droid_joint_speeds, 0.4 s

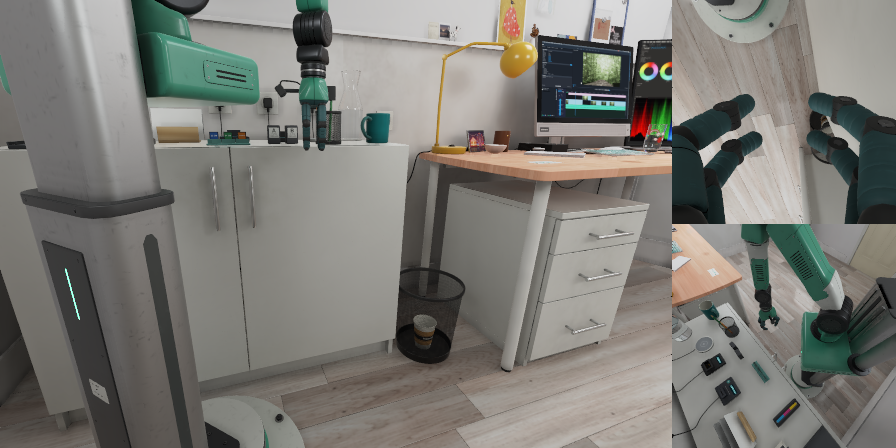R joints 19 38 141 -26 4 -26, 345 -107 811, -4 -2 -100, 84 54 -4, 43, tips 18 -31 147, 18 28 147, -18 28 147, -18 -28 147. Torso joints 788. Camera -349 -516 852, 86 43 -30, 45 -89 1

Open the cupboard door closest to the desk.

[0.41, 0.53, 0.00, -1.26, -0.56, 1.30, 0.69, 0.000, 0.015, -0.001, 0.000, 0.009, 0.001, 0.000, 0.009, 0.001, 0.000, -0.009, 0.001, 0.000]
